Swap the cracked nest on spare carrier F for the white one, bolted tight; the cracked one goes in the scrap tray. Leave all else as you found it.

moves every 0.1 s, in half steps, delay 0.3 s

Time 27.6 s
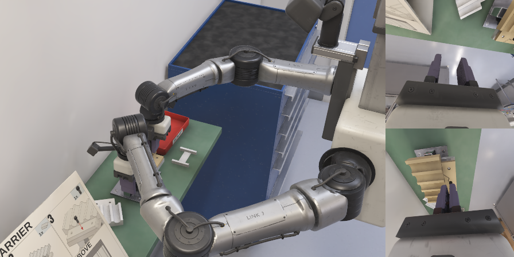C538 R475764568500600499598500478004e544717613 L465751514500600500539500592036e501722442

R502492499500514500500
hold
R500498500500504500500
R500500500
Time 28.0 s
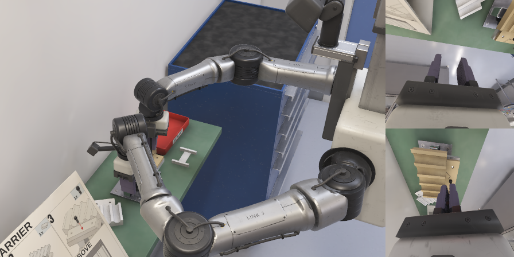C538 R475761568500600499600500490004e543716613 L465751514500600500539500592036e501722442

hold
R500500500
R501492502
R506482505
R521474514
R540474527
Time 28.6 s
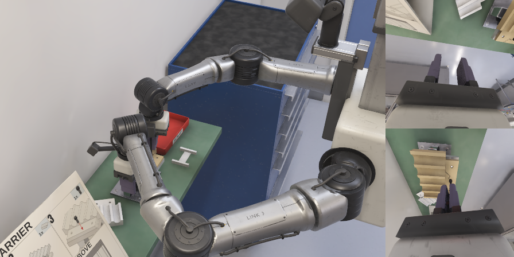C538 R475761568500600499599500487004e543716613 L465751514500600500539500592036e501722442

R563478545
R579486559
R590490566
R595492566
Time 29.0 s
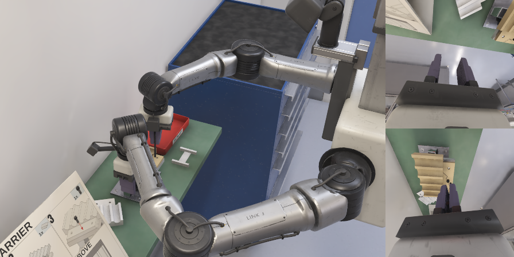C538 R479757571500600499599500487004e546713619 L465751513500600500539500592036e501722442

R595492566
R593494567e572494588
R593492567e577494583
R594492565e581492577
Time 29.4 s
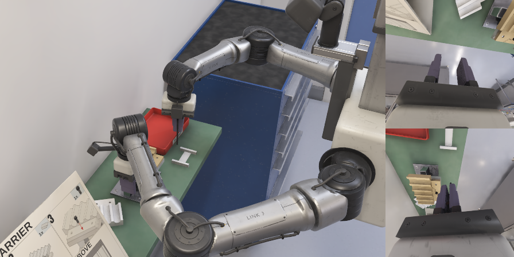C538 R496754583500600499599500487004e556712639 L465751514500600500539500592036e501722442

R594492565 Le500496500
R592492565
R590492564
R584496559
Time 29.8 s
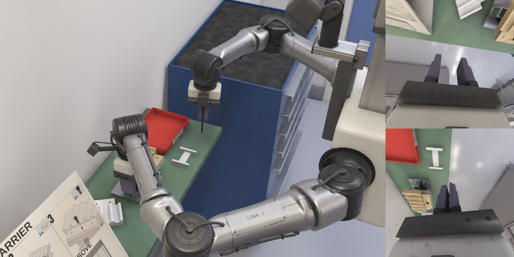C538 R515752596500600499599500487004e572711656 L465751514500600500539500592036e501722442

R565494546
R541496531
R519498515
R506500505
